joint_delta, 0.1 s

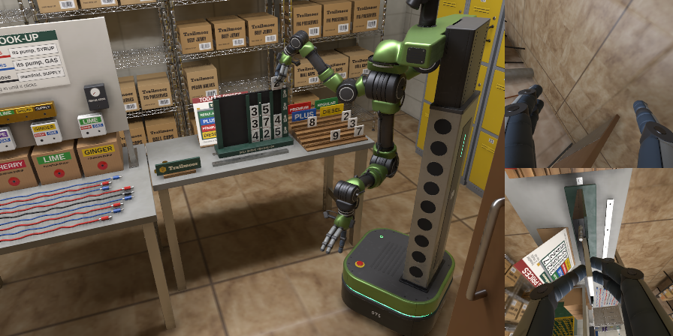R joints -17 56 84 -16 -98 -128, 743 -2 1099, 21 37 -90, -83 55 4, 1, tips 0 -10 145, 12 8 147, -12 9 147. L joints 90 -17 121 0 -107 -1, 86 562 693, 1 59 -81, -2 -81 -59, 126, tips 0 75 145, 12 -74 147, -12 -74 147. Torso joints 501. Base. Camera -478 1674 1760, 56 -66 -49, -78 -62 -6

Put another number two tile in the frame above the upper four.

R503492497503512501499t500509496i500492497m500493497 B500500500
